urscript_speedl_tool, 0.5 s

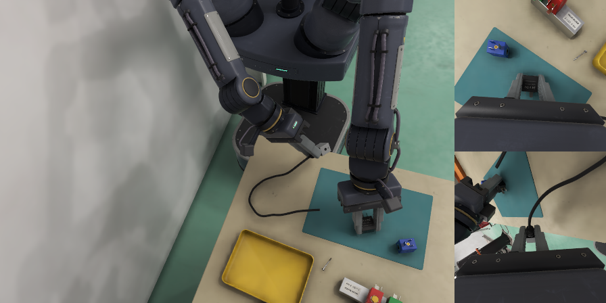R 69 724 395, 64 71 -28, -56 69 47, 16. L 168 778 232, 5 91 -42, -99 -1 -13, 29. Camera 1648, -15 86 49, 98 18 0

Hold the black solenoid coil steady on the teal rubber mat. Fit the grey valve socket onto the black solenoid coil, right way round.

speedl(in_tool([-0.011, -0.005, -0.014, 0.25, 0.02, -0.66]), a=5) # right
rq_move(255) # right
speedl(in_tool([0.004, 0.001, -0.009, 0.00, 0.00, 0.00]), a=5) # left
rq_move(254) # left
